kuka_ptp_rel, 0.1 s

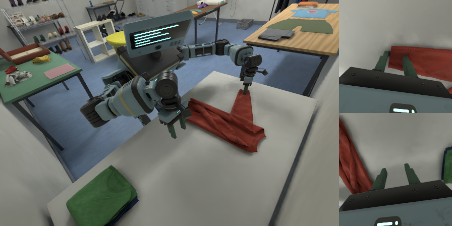R joints 147 47 -87 87 -81 104 -138, 574 -299 197, 13 0 -99, 0 -100 0, 49. L joints 127 51 -89 84 -89 92 -129, 596 350 14, 0 -1 -100, 31 -95 1, 40. Torso joints 264. Base. Camera 863 -585 669, -55 49 -67, 73 67 -12

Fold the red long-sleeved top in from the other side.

L: PTP_REL {A1 -0.06, A2 -0.02, A3 0.06, A4 0.05, A5 0.01, A6 -0.18, A7 0.08}
L: GRIP(34.6)
